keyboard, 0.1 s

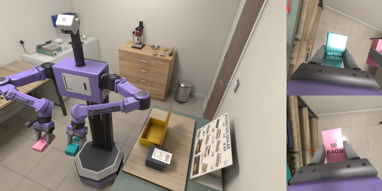R -519 802 602, -10 91 -40, -97 0 24, 57. L -327 782 571, -18 94 -28, -96 -11 24, 57. Base. Camera 991, 4 59 81, 100 -6 0

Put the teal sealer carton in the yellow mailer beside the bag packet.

R> x5 L> x4 B 17 0 1.7
